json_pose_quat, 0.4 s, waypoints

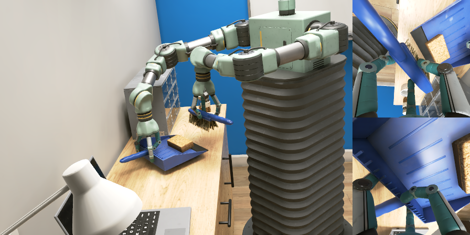R 592 -254 846, 0 9 -100, -47 88 8, 71, tips 0 -58 147, -12 -7 115, -52 25 146. L 374 -158 972, 2 -8 -100, 100 -9 2, 59, tips 0 23 147, 36 -25 147, -39 -23 147. Camera 1325 1053 1542, -52 -78 -35, -80 59 -13
{"right": {"position": [0.592, -0.254, 0.846], "rotation": [0.012, -0.243, 0.969, 0.044], "gripper": 0.071, "thumb": [0.000, -0.058, 0.147], "index": [-0.012, -0.007, 0.115], "middle": [-0.052, 0.025, 0.146]}, "left": {"position": [0.374, -0.158, 0.972], "rotation": [0.034, 0.737, 0.675, -0.021], "gripper": 0.059, "thumb": [0.000, 0.023, 0.147], "index": [0.036, -0.025, 0.147], "middle": [-0.039, -0.023, 0.147]}}

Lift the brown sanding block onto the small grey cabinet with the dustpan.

{"right": {"position": [0.591, -0.245, 0.851], "rotation": [0.005, -0.315, 0.948, 0.048], "gripper": 0.072, "thumb": [0.000, -0.055, 0.147], "index": [-0.018, -0.010, 0.106], "middle": [-0.048, 0.029, 0.147]}, "left": {"position": [0.395, -0.053, 0.977], "rotation": [0.032, 0.792, 0.609, -0.025], "gripper": 0.044, "thumb": [0.000, 0.009, 0.141], "index": [0.034, -0.013, 0.145], "middle": [-0.037, -0.012, 0.146]}}
